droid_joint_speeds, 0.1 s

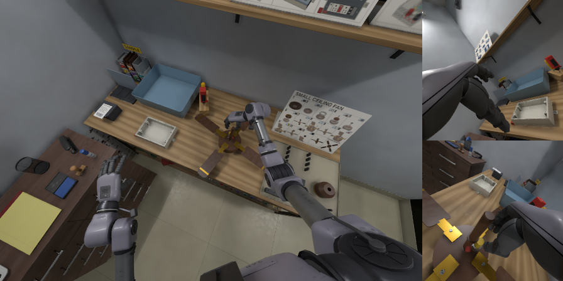R joints 27 12 71 46 -80 -52, 577 -265 160, -6 11 -99, 65 76 5, 29, tips 15 25 124, 22 68 125, 5 69 125, -13 69 122, -33 69 110. L joints -25 17 131 12 -23 4, 448 280 328, 70 -12 -71, -70 12 -71, 96, tips 15 12 123, 26 -105 124, 5 -106 125, -16 -106 122, -40 -102 103. Torso joints 625. Base. Head -18 66. Camera 216 -18 915, 39 -13 -91, -31 -95 0

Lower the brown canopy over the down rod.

[-0.31, 0.41, 0.39, 0.43, 0.07, 0.38, 0.69, 0.000, 0.000, 0.000, 0.000, 0.000, 0.000, 0.000, 0.000, 0.000, 0.000, 0.000, 0.000, 0.000, 0.000, 0.000, -0.02, -0.01, 0.01, 0.00, 0.01, 0.00, 0.00, 0.000, 0.000, 0.000, 0.000, 0.000, 0.000, 0.000, 0.000, 0.000, 0.000, 0.000, 0.000, 0.000, 0.000, 0.000, 0.001, 0.000, 0.000, 0.00, 0.00, 0.00]
